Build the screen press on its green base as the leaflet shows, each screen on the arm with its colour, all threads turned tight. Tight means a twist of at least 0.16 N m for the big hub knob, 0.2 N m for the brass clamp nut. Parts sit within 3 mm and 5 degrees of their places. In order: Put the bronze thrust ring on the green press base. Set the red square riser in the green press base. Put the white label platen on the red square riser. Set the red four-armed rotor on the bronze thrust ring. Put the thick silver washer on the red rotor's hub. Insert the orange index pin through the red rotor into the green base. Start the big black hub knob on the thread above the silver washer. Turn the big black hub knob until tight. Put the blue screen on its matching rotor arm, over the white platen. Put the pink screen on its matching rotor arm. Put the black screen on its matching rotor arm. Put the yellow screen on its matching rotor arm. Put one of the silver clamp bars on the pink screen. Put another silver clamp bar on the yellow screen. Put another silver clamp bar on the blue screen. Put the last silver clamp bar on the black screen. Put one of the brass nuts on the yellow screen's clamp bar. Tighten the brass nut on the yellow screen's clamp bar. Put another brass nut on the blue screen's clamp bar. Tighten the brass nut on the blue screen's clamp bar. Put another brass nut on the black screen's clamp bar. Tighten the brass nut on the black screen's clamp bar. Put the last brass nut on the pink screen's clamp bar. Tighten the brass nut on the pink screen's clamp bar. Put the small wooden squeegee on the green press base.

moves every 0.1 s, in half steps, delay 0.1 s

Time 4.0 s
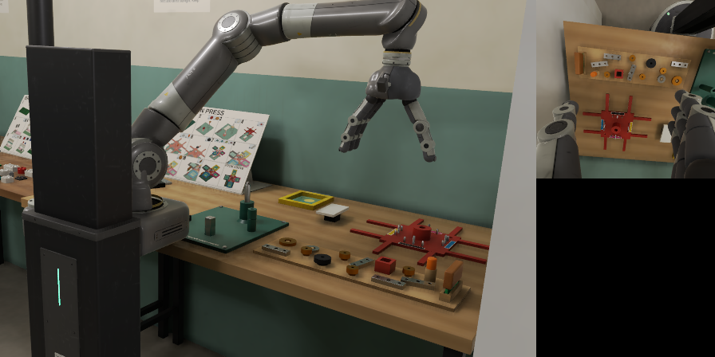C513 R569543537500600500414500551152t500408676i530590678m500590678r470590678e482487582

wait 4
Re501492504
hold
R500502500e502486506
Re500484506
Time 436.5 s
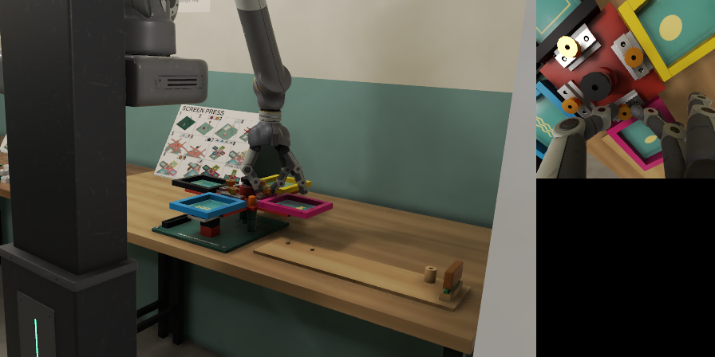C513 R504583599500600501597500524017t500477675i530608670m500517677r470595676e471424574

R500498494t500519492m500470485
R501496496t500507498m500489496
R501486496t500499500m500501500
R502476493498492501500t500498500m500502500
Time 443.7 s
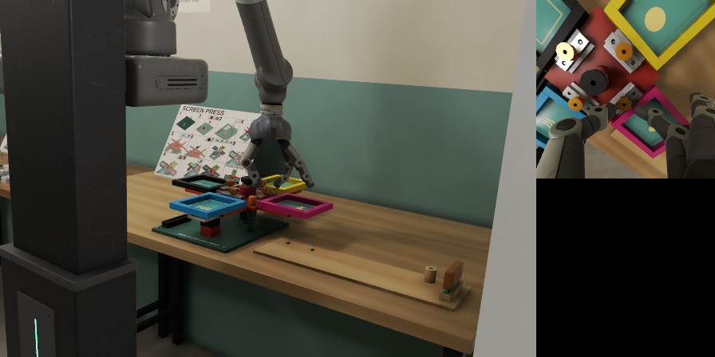C513 R505577596500600500600500509031t500472675i530611668m500526678r470613667e468420572

R530518404500554500500i500510492m500501500r500505496
R530524404501554502500i500507494
R529528406500552500500r500502498
R525532416498548501500r500502498
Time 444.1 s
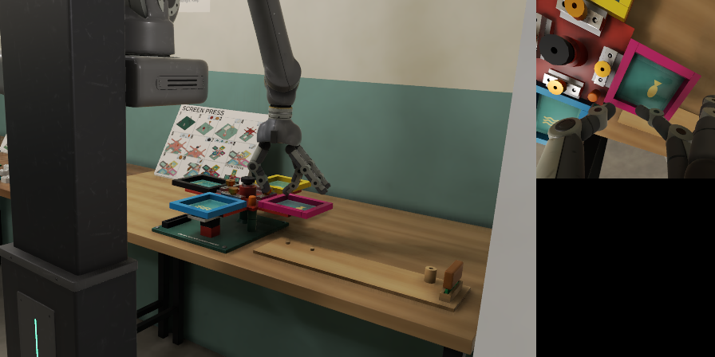C513 R511579577500600500595500470033t500471675i530623658m500527678r470623659e478418566

R516538441498538501500r500503497
R509538468500524500500
R502524487500510500500
hold
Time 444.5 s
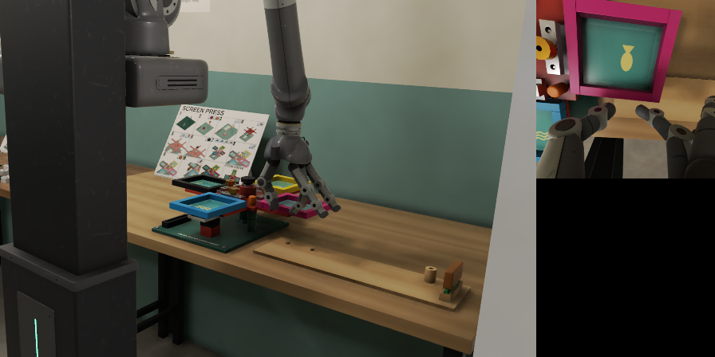C513 R515587564500600500583500444033t500471675i530624657m500527678r470622659e492422561

hold
hold
R510500512
R516498520502498499500
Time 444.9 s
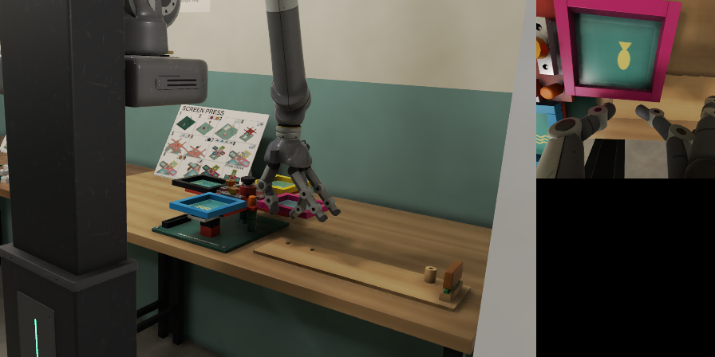C513 R515588563500600500582500443033t500471675i530624657m500527678r470622659e493423560

R514498519
R508500514t500499501
R504500507
hold
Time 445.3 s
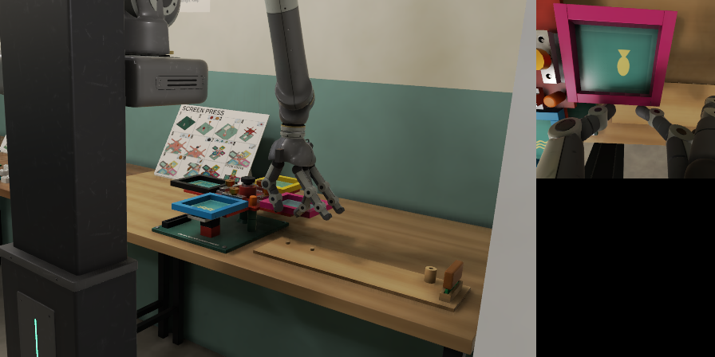C513 R518588567500600501583500444033t500471675i530624657m500527678r470622659e491424563

hold
hold
R496496495
R493488492t500495500m500504500
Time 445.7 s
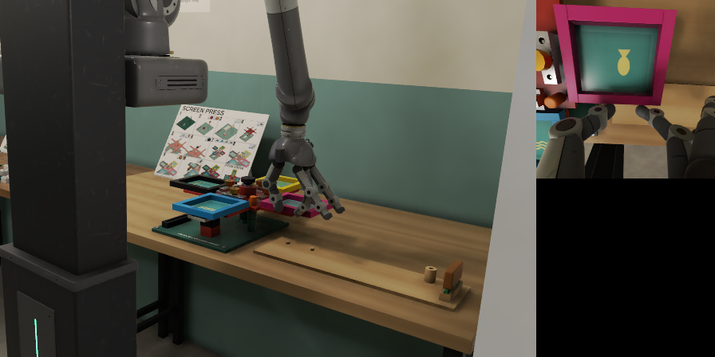C513 R518588567500600501583500444033t500471676i530624657m500527678r470622659e491424563

R497460490500496500500t500486500m500513500
R507438490500490500500t500479500m500520500
R535448471498478501500t500477500m500523500
R564472448498464501500
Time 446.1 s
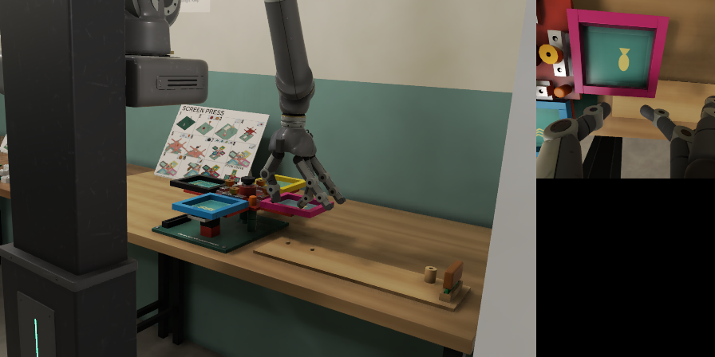C513 R518580565500600501585500447056t500459676i530624657m500539678r470622659e487417560

R582492437500458500500
R585502434500458500500
R581504435498458501500
R580502437500458500500
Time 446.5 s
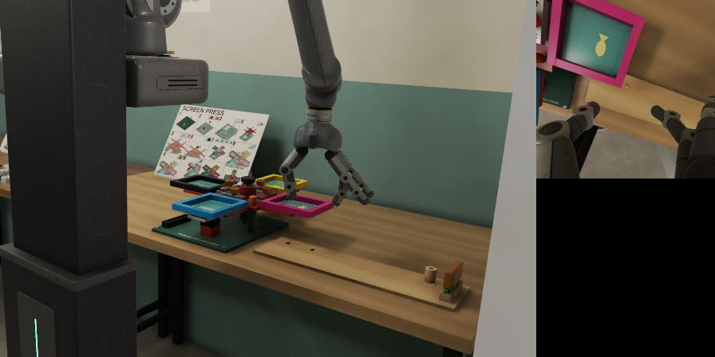C513 R534577553500600500597500475087t500444676i530624657m500554678r470622659e497416550

R582504437500458500500
R583504434500458500500
R581504435499458498500
R580504437499458498500
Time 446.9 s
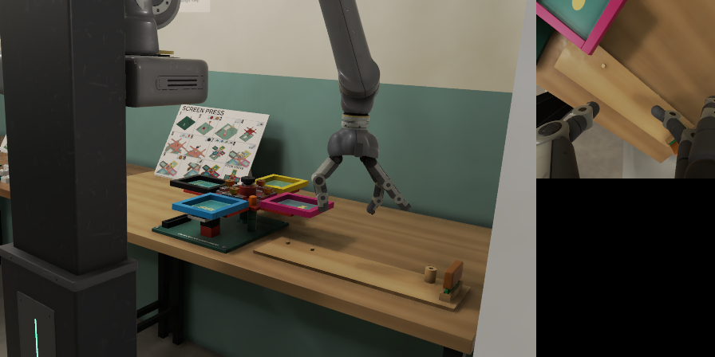C513 R553578539499600500600501508088t500443676i530624657m500554678r470622659e510419538

R580502437500458500500
R581504435500460500500
R583504434501460498500e538528445
R580504437501458498500
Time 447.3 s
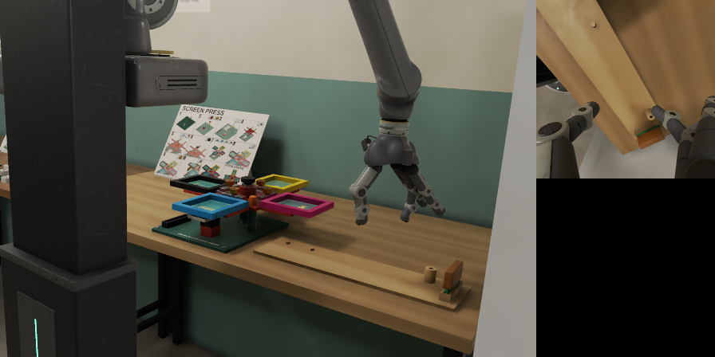C513 R571579525499600500592501540088t500443676i530624657m500554678r470622659e520425525

R580502437499458498500
R581504435499458498500
R578512438500460500500
R571518444500462500500
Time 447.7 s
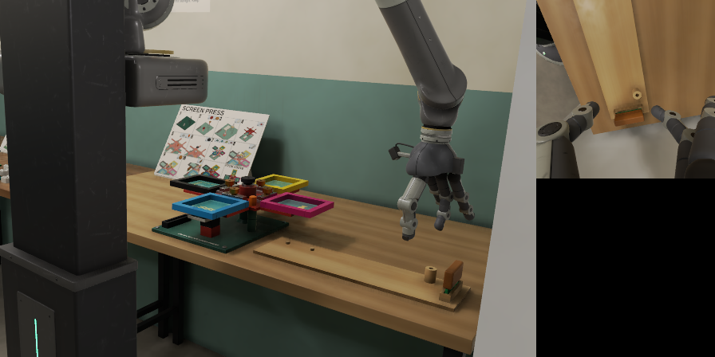C513 R589579511500600500573500568088t500443676i530624657m500554678r470622659e528432513

R550528463501472498500
R525534480501484498500
R507522494
R500506500499498498500
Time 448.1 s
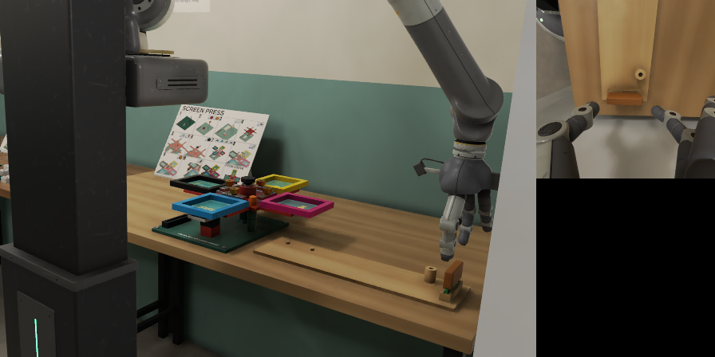C513 R600585502499600501557500582088t500443676i530624657m500554678r470622659e534443504

R498500501
hold
R500504500
R501522502
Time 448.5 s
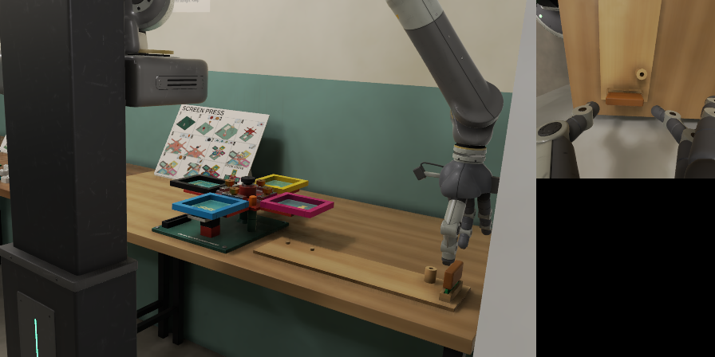C513 R600586502500600500556500583088t500443676i530624657m500554678r470622659e534444504

R500538500
R500540500
R500532500499500498500
R498518501
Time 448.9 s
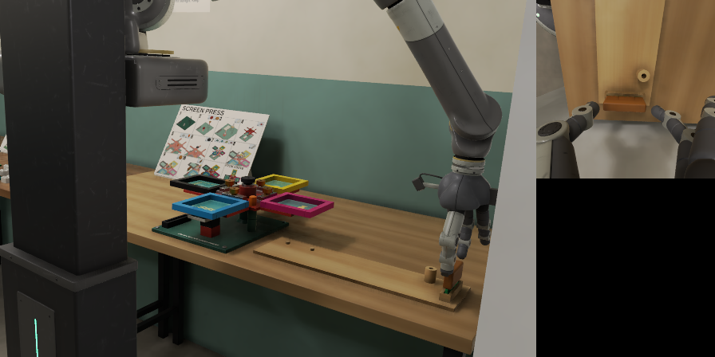C513 R600593502500600500556500583088t500443676i530624657m500554678r470622659e536449504

hold
hold
Rt500504500m500496500r500503497
Rm500495500
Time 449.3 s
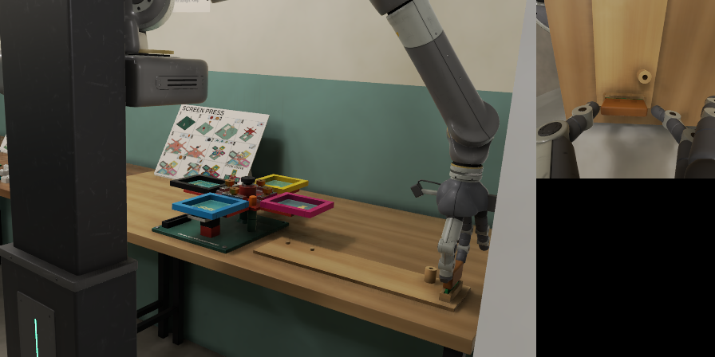C513 R600595502501600500556500583088t500443676i530624657m500554678r470622659e536451504

Rt500504500m500495500
Rt500504500m500495500r500503497
Rt500504500m500495500
Rt500500499m500495500
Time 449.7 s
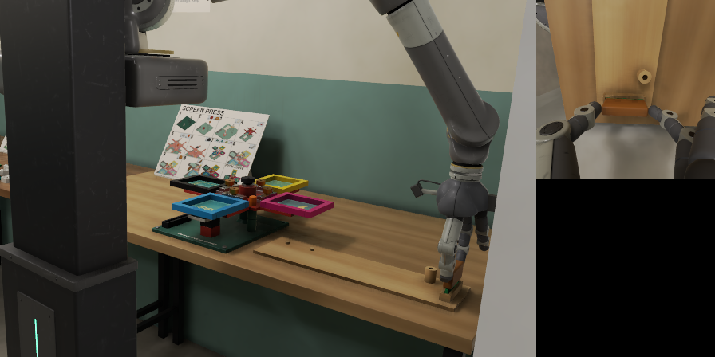C513 R600595502501600500556500583078t500448676i530624657m500549678r470621660e536451504

Rt500502500r500503497
Rt500507499i500497503m500489499r500501499
Rt500513499i500493506m500483498r500497503
Rt500513499i500491508m500482497r500493505
R500498500t500514499i500492506m500481497r500492506
R500494500i500491506r500492506
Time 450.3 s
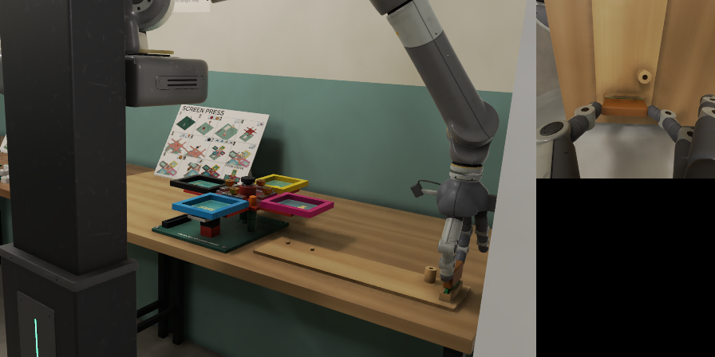C513 R600595502501600500556500583075t500449676i530619662m500546678r470617664e536451504

R500488500i500494504r500492505
R500480500i500499501r500495503
R500476500
R500474500i500503498r500495503
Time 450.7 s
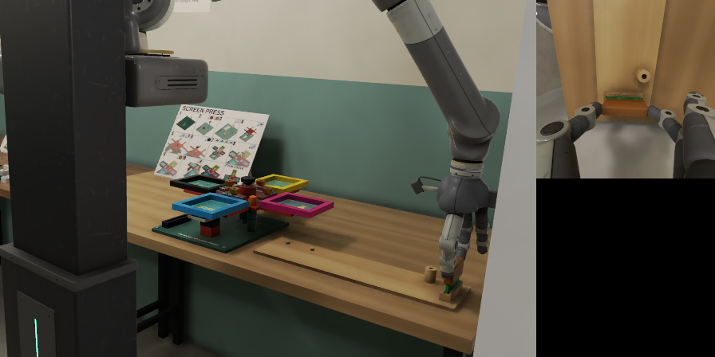C513 R600593502501600500556499583074t500449676i530605672m500547678r470606671e535448504

R500472500
R500482500
hold
R500500500
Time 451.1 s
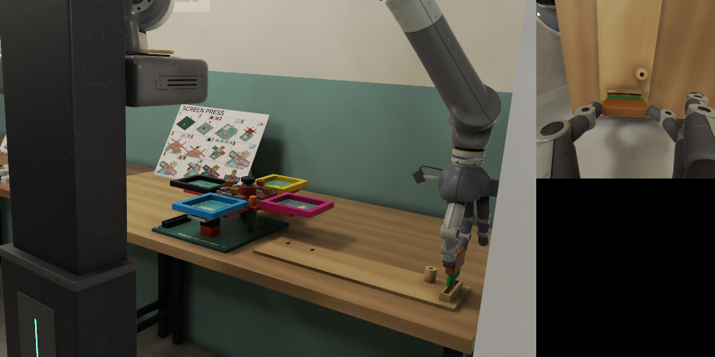C513 R600588502501600500556499583074t500449676i530606672m500547678r470602673e534444504

hold
R496494501500498500500
R481474512500488500500
R460456526500474500500
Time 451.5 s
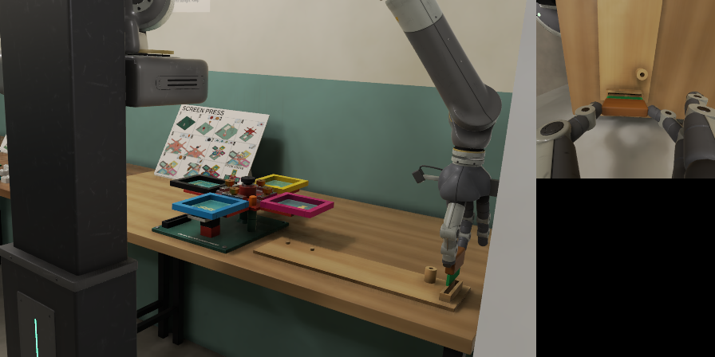C513 R600587502501600500555500583074t500449676i530606672m500547678r470602674e534444504

R433460540500462500500
R414476550501454502500
R410486555499452502500
R410488555499452502500
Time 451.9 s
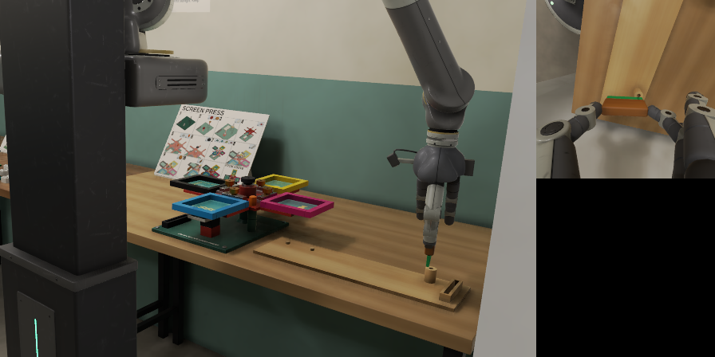C513 R586580510501600501531499595074t500449676i530606672m500547678r470602674e528430506

R408488556501454502500
R407488554501454502500
R407488554501452502500
R408490556501452502500
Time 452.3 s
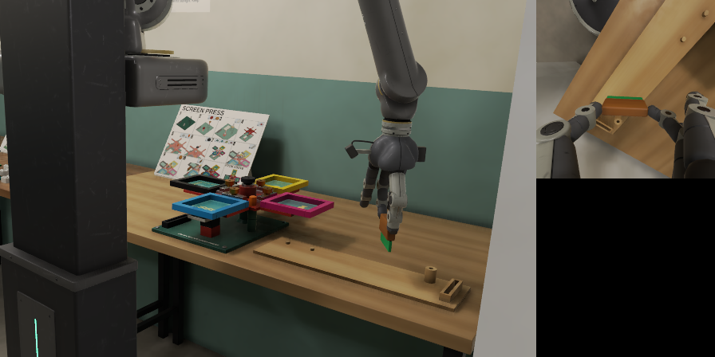C513 R566577522500600500495500600074t500449676i530606672m500547678r470602674e522420510

R408490556498452501500
R408488556498454501500
R408488556501454502500
R407488554501452502500
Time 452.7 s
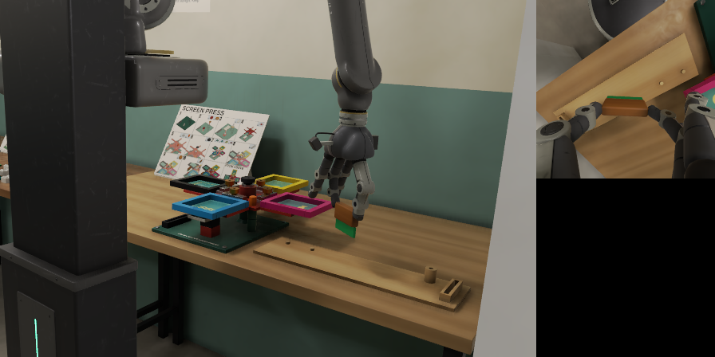C513 R545575534500600500459500591074t500449676i530606672m500547678r470602674e514413518

R409488553501452502500
R408488556499452502500
R408490556498452501500
R408488556500454500500
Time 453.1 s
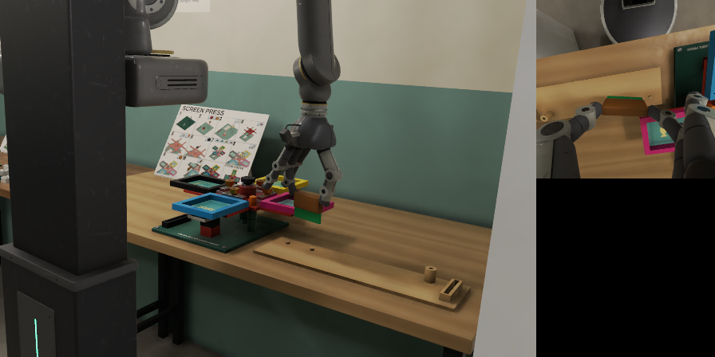C513 R525572546500600500428500569074t500449676i530606672m500547678r470602674e505408528

R408488556501454502500
R408488556501452502500
R410490555501452502500
R407490554500454500500
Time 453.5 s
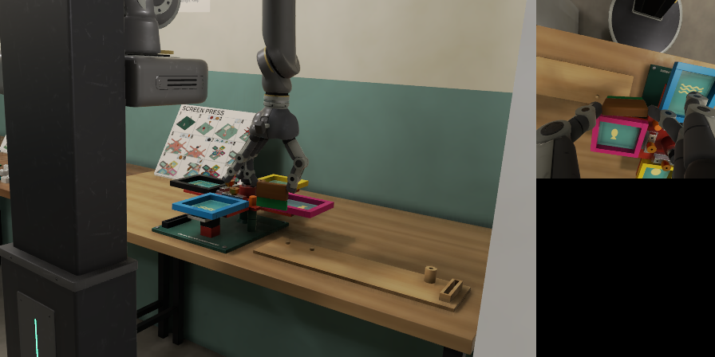C513 R504570558500600500408500539074t500449676i530606672m500547678r470602674e493404540

R407488554500454500500e428488548
R407488554498452501500
R410488555499452502500
R410488555501452502500
